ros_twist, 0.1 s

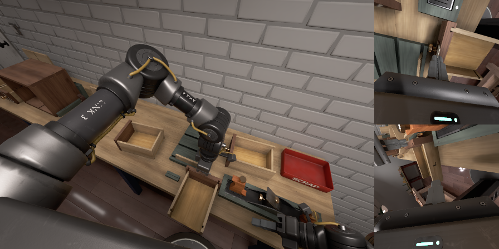R 265 -188 988, 16 80 -57, -10 -56 -82, 0. L 419 2 970, -3 1 -100, -98 22 3, 0. Base. Camera 127 17 1575, 66 14 -74, 21 -98 0

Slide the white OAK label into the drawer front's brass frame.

right_twist: {linear: {x: 0.000, y: 0.000, z: 0.000}, angular: {x: 0.00, y: 0.00, z: 0.00}}
right_gripper: {position: 0.000}
left_twist: {linear: {x: 0.000, y: 0.000, z: 0.000}, angular: {x: 0.00, y: 0.00, z: 0.00}}
left_gripper: {position: 0.012}
cmd_vel: {linear: {x: 0.000, y: 0.000}, angular: {z: 0.00}}
